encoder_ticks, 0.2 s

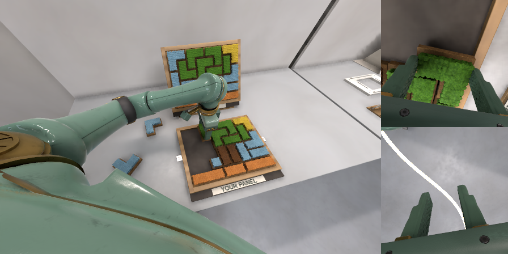R joints 110 117 -94 136 -131 120 -95, 247 -469 143, 1 0 -100, 96 -29 1, 36. L joints 62 26 -60 107 114 -140 -110, 450 111 43, 0 0 -100, 77 64 0, 69. Torso joints 288. Base. Head 26 54. Camera 152 31 485, 52 25 -81, 43 -90 0
3304,3379,973,3591,560,3412,962,36,2752,2345,1367,3269,3343,457,801,69,288,0,0,2048,2341,2667

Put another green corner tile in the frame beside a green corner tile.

3304,3379,973,3591,560,3412,962,36,2741,2342,1371,3265,3328,460,792,59,288,0,0,2048,2340,2667
